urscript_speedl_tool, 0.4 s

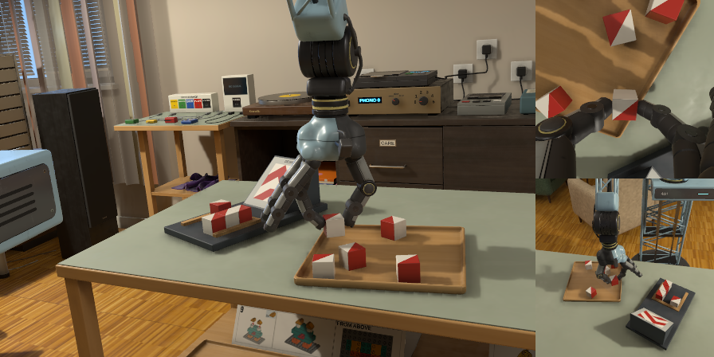R 86 319 962, -3 100 0, -100 -3 -9, 28, tips 0 -27 176, 30 111 167, 0 24 178, -30 112 167. Camera 380, -2 25 97, 100 9 0

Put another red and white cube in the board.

speedl(in_tool([-0.140, 0.143, -0.058, -0.01, 0.02, -0.51]), a=5)
rq_move(233)
set_thumb([0.000, 0.000, 0.000])
set_index([0.000, -0.019, 0.011])
set_middle([0.000, 0.000, 0.000])
set_ring([0.000, -0.004, 0.004])
